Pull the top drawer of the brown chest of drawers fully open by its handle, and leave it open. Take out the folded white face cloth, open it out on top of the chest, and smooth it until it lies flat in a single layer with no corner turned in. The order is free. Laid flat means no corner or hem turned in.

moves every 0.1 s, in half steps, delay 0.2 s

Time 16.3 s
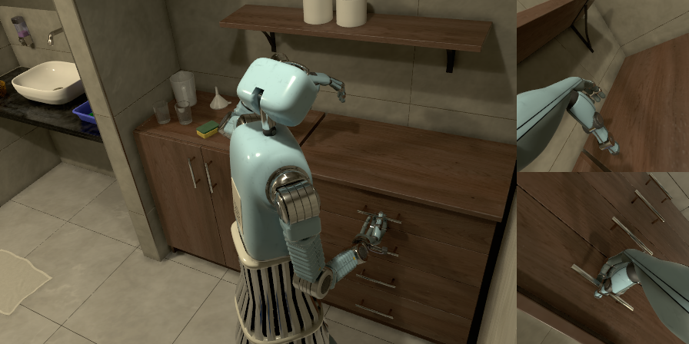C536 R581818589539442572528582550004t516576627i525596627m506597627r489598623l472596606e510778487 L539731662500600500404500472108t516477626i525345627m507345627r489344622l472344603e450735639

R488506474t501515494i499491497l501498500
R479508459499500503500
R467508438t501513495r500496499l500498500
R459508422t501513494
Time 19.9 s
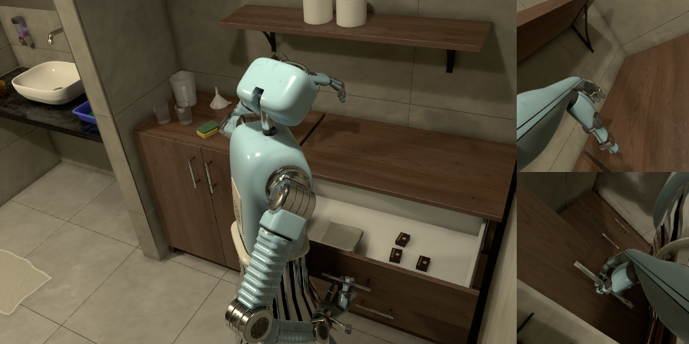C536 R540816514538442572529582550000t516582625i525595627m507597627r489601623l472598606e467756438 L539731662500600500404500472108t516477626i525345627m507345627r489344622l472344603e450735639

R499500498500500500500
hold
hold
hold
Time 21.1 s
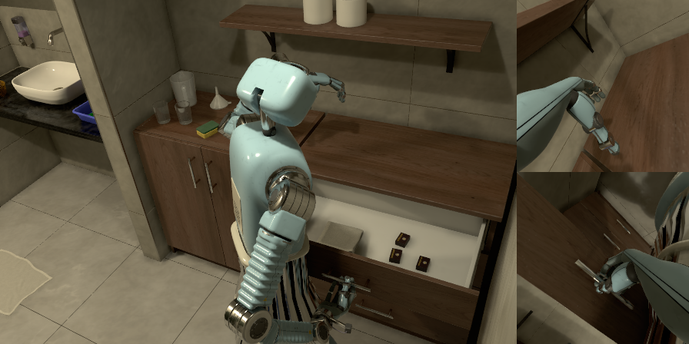C536 R540816514536442573531581549000t516583624i525594627m507596627r489601622l472598606e467756439 L539731661500600500404500472108t516477626i525345627m507345627r489344622l472344603e450736638

Rt500486503i502518501m500512501r500509501l500514501 L505544437500534500500t500490500i500512500m500512500r500512500l500512500
Rt500480502i502520501m500515501r500512500l499517499 L505556423499542498500t500488500i500512500m500512500r500512500l500511499
Ri500511500m500510500l500512499 L504562414499548498500i500512500m500512500r500512500l500511499
R498502494501500502500t500493500l500507499 L505564411500548500500i500512500m500512500r500512500l500511499
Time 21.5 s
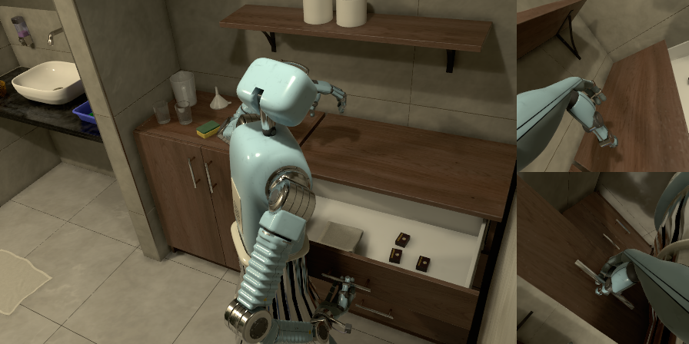C536 R540816514537442573530582549018t516573627i526608628m507607627r489609623l472608607e466756439 L540739650500600500400500494086t516464628i525362627m506361627r489361622l473359607e448743633

R495506489502500503500t500497500 L505564411500548500500t500495499i500512500m500512500r500512500l500512500
R492512484t500502498 L505566411497550499500t500492500i500512500m500512500r500512500l500512500
R493516478t500503498l500501500 L505566411497550499500t500489500i500511500m500512500r500511500l500511500e510532475
R501516471 L505564411499548498500t500489500i500505500m500505500r500505500l500505500e517532478
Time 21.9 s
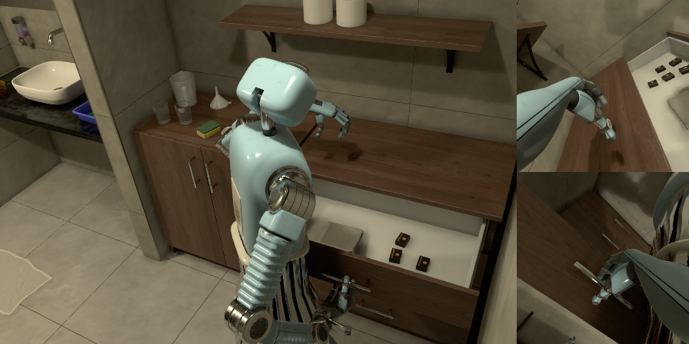C536 R539818512538442572529582550038t516561628i525615627m507615627r489616622l472618606e467756438 L541756628501600500406501535059t516455628i525380627m506379627r489379622l473377606e447750627

R514518463 L505564411500548500500t500489499i500504500m500504500r500504500l500503500e520526483
R533516455 L505566411500550500500t500489499
R548512453 L504566414499548498500t500500499
R550508456 L499566417497542499500t500495500i500505499m500503499
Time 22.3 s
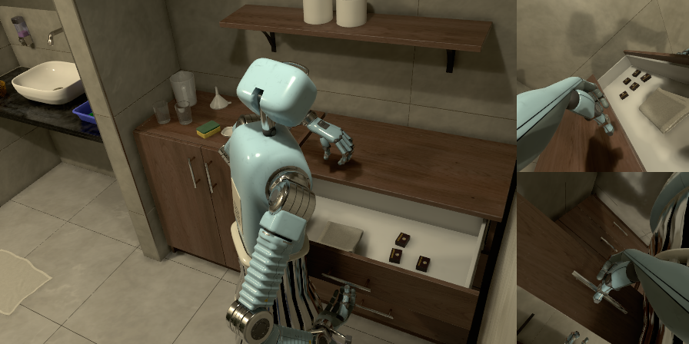C536 R540821505538442572529582550036t516563627i525615627m507615627r489616622l472619606e470757437 L542768611501600500423501564040t516443628i525386627m506386627r489385622l473382606e451756623

R544506465 L489566424498534501500t500498500i500501500m500501500
R532504475 L477566434500522500500t500493500i500503500m500502500
R517502486 L465566442500512500500t500497499i500497500m500499500
R506500494 L458566449
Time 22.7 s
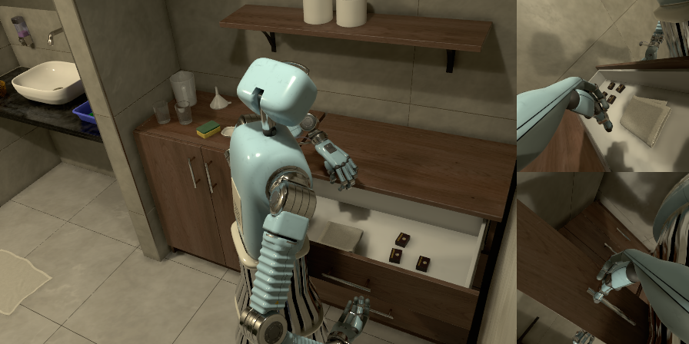C536 R551823496537442572529581550036t516563627i525615627m507615627r489616622l472619606e478758435 L541783593501600499445502584033t516437627i525389627m506388627r489386622l473383606e452760618

L453566452m500498500e445512440
L451568453e445508436
L454566454t500501500
L459560458
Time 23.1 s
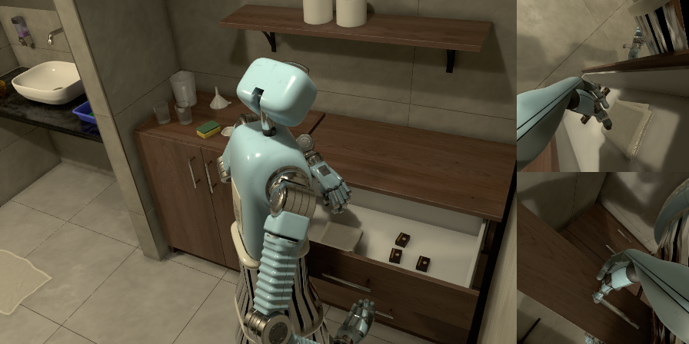C536 R552823495537442572529582550036t516563627i525615627m507615627r489616622l472619606e478758434 L531798581501600499448502585031t516434626i525387627m506387627r489386622l473383606e441763605

L463552464
L474536474
L483522485
L493510493
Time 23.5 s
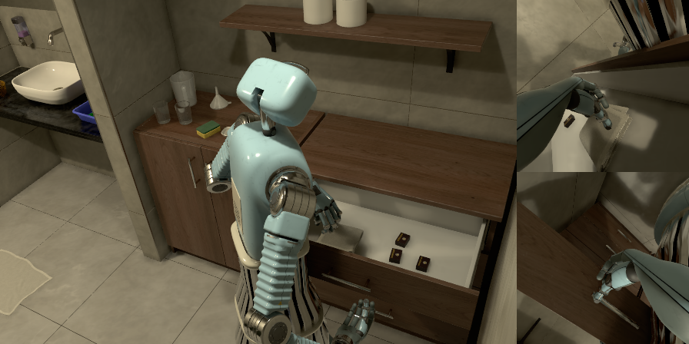C536 R552823495537442572529582550036t516563627i525615627m507615627r489616622l472619606e478758434 L522812572501600499448502585032t516435627i525387627m506387627r489386622l473383606e433762596

hold
hold
hold
L500504496
